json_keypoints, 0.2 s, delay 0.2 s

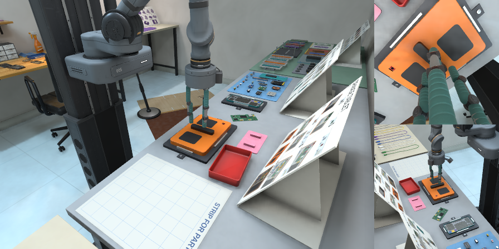R 445 67 80, 0 0 -100, 0 -100 0, 48. Base. Camera 800 -539 488, -48 71 -52, 83 55 -2
{"arm": {"points": [444.5, 67.2, 200.2, 444.7, 101.0, 80.2, 444.6, 33.3, 80.2]}, "base": [0.0, 0.0, 0.000]}

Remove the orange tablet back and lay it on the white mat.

{"arm": {"points": [448.3, 69.8, 180.2, 447.6, 103.3, 60.1, 447.5, 35.6, 60.3]}}
